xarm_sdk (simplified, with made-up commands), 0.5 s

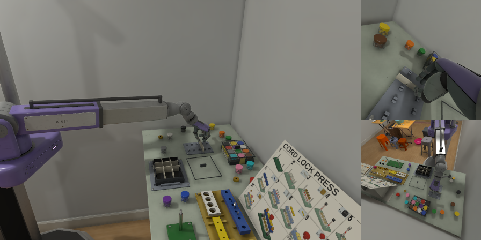R 795 459 857, 0 0 -100, 96 28 0, 14, tips 15 33 122, 23 62 122, 6 62 123, -8 32 78, -18 32 70. Base. Camera 823 -731 1539, -11 90 -43, 99 13 1
arm.set_servo_cartesian([794.8, 458.9, 857.1, 179.9, 0.3, 106.5])
arm.set_gripper_position(125)
arm.move_thumb(14.9, 33.2, 121.8)
arm.move_index(23.5, 61.9, 122.3)
arm.move_middle(6.3, 61.9, 122.8)
arm.move_ring(-8.4, 31.9, 78.1)
arm.move_little(-18.0, 32.5, 70.2)
base.move(0.0, 0.0, 0.0)

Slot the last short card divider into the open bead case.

arm.set_servo_cartesian([795.0, 459.2, 837.0, 179.9, 0.3, 106.5])
arm.set_gripper_position(121)
arm.move_thumb(15.0, 33.4, 121.8)
arm.move_index(23.5, 61.6, 122.3)
arm.move_middle(6.3, 61.2, 122.8)
arm.move_ring(-8.5, 31.2, 76.8)
arm.move_little(-17.8, 32.7, 70.8)
